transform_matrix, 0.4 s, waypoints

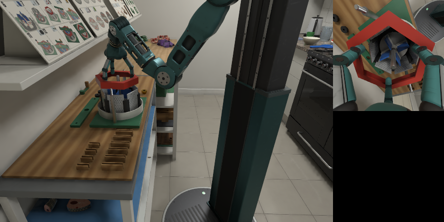R 351 -375 195, 5 -7 -100, -8 99 -7, 121, tips 0 -68 153, 60 35 155, -59 34 154. Base. Camera 525 600 527, -35 -81 -47, -92 40 0
matrix: -0.996 -0.077 0.045 0.351 -0.080 0.994 -0.071 -0.375 -0.040 -0.075 -0.996 0.195; gripper: 0.121; thumb: 0.000 -0.068 0.153; index: 0.060 0.035 0.155; middle: -0.059 0.034 0.154
base: 0.000 0.000 0.000

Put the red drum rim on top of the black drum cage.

matrix: -0.996 -0.084 0.009 0.348 -0.084 0.994 -0.067 -0.362 -0.004 -0.068 -0.998 0.175; gripper: 0.148; thumb: 0.000 -0.096 0.144; index: 0.102 0.058 0.130; middle: -0.101 0.058 0.129
